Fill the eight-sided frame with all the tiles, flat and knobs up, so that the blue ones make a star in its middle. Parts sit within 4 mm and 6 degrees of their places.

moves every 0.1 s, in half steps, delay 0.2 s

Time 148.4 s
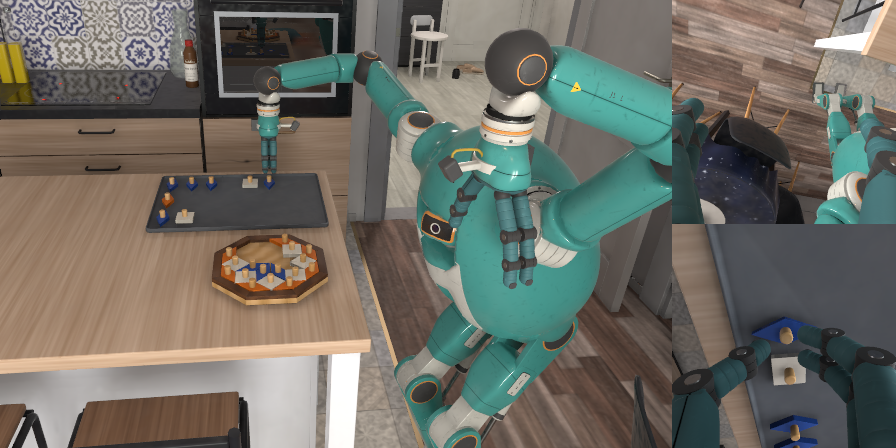C529 R460667622501600495509495401021t500481646i512519647m488519647e526605659 L552601411500600501466499594126t500575645i512426647m488426647e619572427

R500524498t500506500i500495500m500495500
R500524498t500506500i500495500m500495500
R500518498500500502500t500506500i500495500m500495500
R500510500t500506500i500495500m500495500
Rt500500499i500495500m500499500
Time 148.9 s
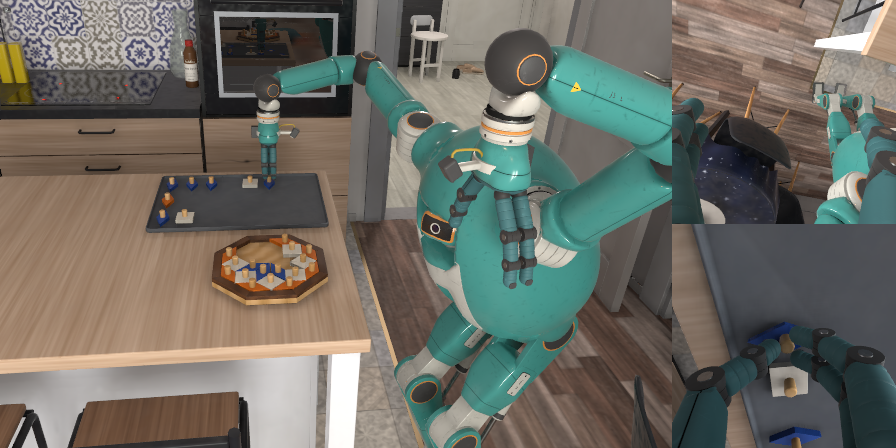C529 R460672621500600495508495400005t500490646i512511647m488512647e526606659 L552601411500600501466499594126t500575645i512426647m488426647e619572427

R500502500i500494499m500500499
Rt500504499i500498499m500497499
Rt500506499i500498499m500496499
R500498500
R500484500
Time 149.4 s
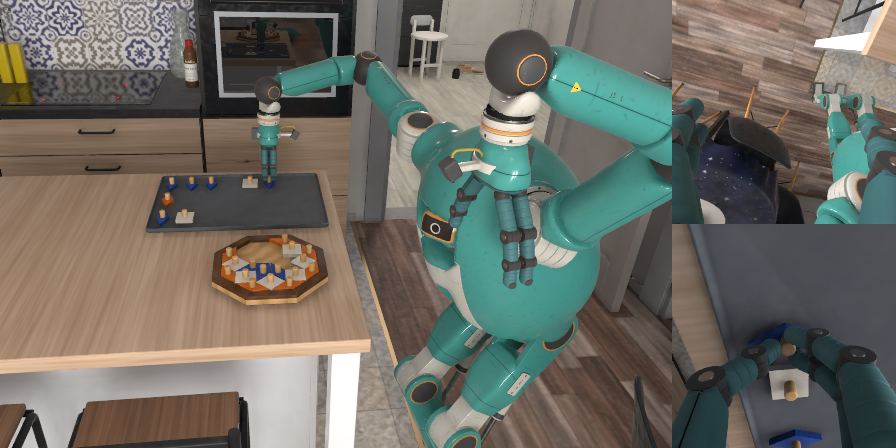C529 R460673621500600495508495400003t500490646i512509647m488511647e526606659 L552601411500600501466499594126t500575645i512426647m488426647e619572427

R500468500
R501452496
R503446485500496500500
R506460460500488500500
R511478433500478500500
